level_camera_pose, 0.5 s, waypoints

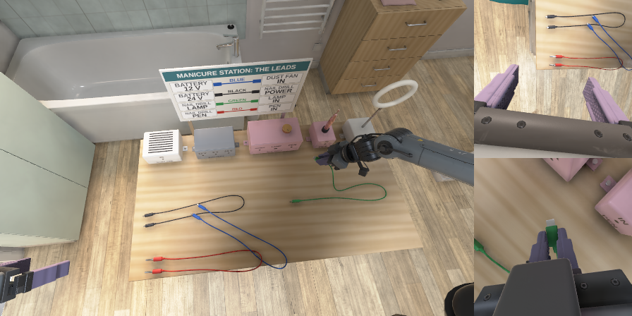R 339 799 349, -36 91 22, 52 0 85, 16. L -410 511 -24, 21 95 24, 98 -20 -5, 94. Base. Head -19 66. Camera 1726, 0 91 41, 100 0 0
R585700337464591522552500585016 L398628244521595524598480495094 B500500500 E500500

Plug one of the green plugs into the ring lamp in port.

R621703344483591539591500541000
